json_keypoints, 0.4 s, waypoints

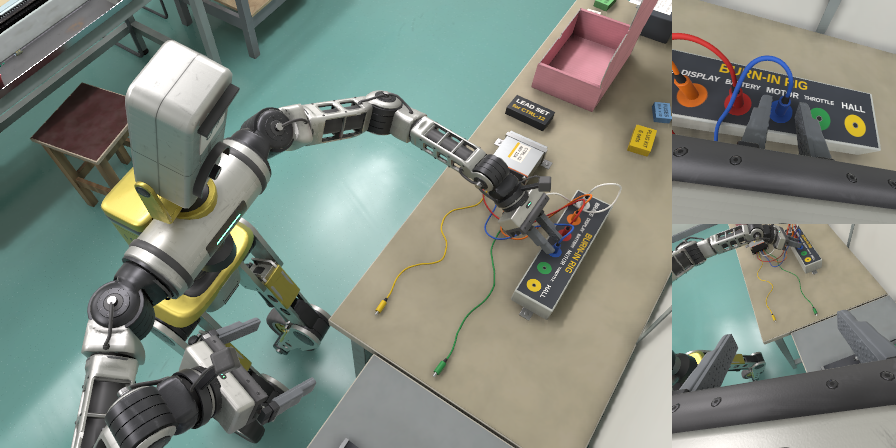R 363 -184 413, 25 78 -57, 95 -30 1, 110. L 639 391 74, 81 -11 -57, -13 -99 1, 27. Base. Camera 612 -349 1163, -32 44 -84, 86 50 -7
{"right": {"points": [333.1, -277.4, 482.3, 301.3, -164.3, 412.9, 425.2, -203.5, 414.0]}, "left": {"points": [540.8, 404.3, 142.0, 635.5, 367.3, 74.1, 641.6, 414.1, 73.5]}, "base": [0.0, 0.0, 0.000]}

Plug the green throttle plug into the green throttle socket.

{"right": {"points": [333.0, -277.4, 482.3, 301.3, -164.3, 412.9, 425.2, -203.6, 414.0]}, "left": {"points": [521.1, 386.8, 187.1, 607.3, 353.7, 107.0, 605.0, 400.1, 99.2]}, "base": [-0.1, 0.0, 0.000]}
